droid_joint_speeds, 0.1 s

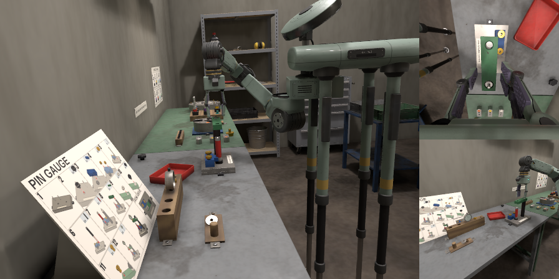R joints 54 117 -53 117 -47 105 -22, 525 98 231, 0 1 -100, 98 19 0, 48. Torso joints 605. Base. Camera 336 1387 446, 17 -96 -25, -99 -15 -7

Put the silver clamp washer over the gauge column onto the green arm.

[0.00, 0.01, 0.01, -0.02, 0.01, 0.02, 0.00, 0.60, 0.000, 0.000, 0.000, 0.00]
